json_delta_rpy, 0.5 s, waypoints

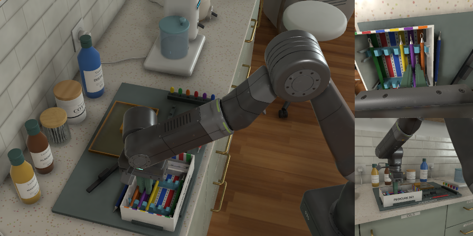R 604 -151 46, -1 -1 -100, 90 -44 0, 7. Base. Camera 664 570 1007, -14 -70 -70, -98 19 0

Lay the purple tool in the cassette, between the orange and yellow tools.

{"arm": {"position": {"x": -0.1, "y": -0.2, "z": -3.8}, "rotation": {"roll": 0.4, "pitch": -0.2, "yaw": 0.0}, "grip": 0.20}, "base": {"forward": -0.1, "left": -0.1, "turn_left": 0.0}}
